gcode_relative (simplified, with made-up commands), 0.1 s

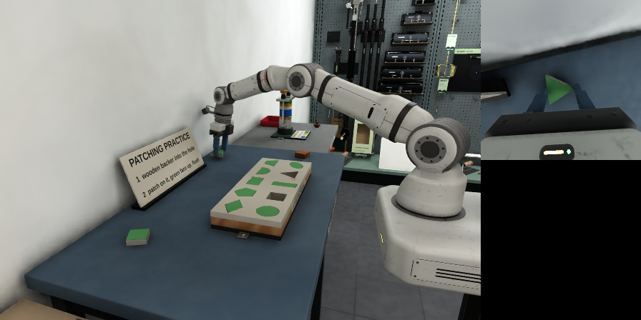R 745 -362 32, 14 -3 -99, -20 -98 0, 52. Base. Camera 294 863 420, 27 -91 -32, -96 -28 -1

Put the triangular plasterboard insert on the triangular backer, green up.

G91 G1 X-8.6 Y6.4 Z14.6 A0.0 B0.0 C-0.5 S48.7
